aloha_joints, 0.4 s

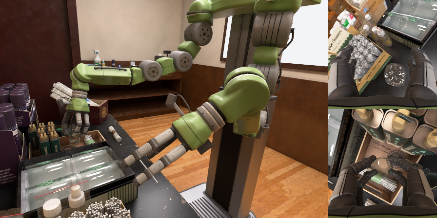R joints 5 36 27 31 48 -97 85, 711 -170 86, 24 29 -93, 50 -86 -14, 24, tips 19 -21 146, 18 20 145, -18 21 146, -18 -19 145. L joints 29 10 14 103 71 -109 53, 610 317 208, 72 -28 -64, -64 -64 -43, 126, tips 18 74 147, 18 -74 147, -18 -74 147, -18 74 147. Torso joints 694. Camera 760 623 441, -49 -82 -31, -86 50 5
[0.498, 0.174, 0.241, 1.804, 1.235, -1.896, 0.927, 1.00, 0.018, 0.074, 0.147, 0.018, -0.074, 0.147, -0.018, -0.074, 0.147, -0.018, 0.074, 0.147, 0.080, 0.620, 0.469, 0.545, 0.834, -1.698, 1.491, 0.19, 0.019, -0.021, 0.146, 0.018, 0.020, 0.145, -0.018, 0.021, 0.146, -0.018, -0.019, 0.145, 0.694]

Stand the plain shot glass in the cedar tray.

[0.498, 0.174, 0.241, 1.804, 1.236, -1.896, 0.926, 1.00, 0.018, 0.074, 0.147, 0.018, -0.074, 0.147, -0.018, -0.074, 0.147, -0.018, 0.074, 0.147, 0.080, 0.620, 0.453, 0.547, 0.822, -1.668, 1.474, 0.07, 0.019, -0.013, 0.143, 0.018, 0.011, 0.142, -0.018, 0.010, 0.142, -0.018, -0.010, 0.142, 0.694]
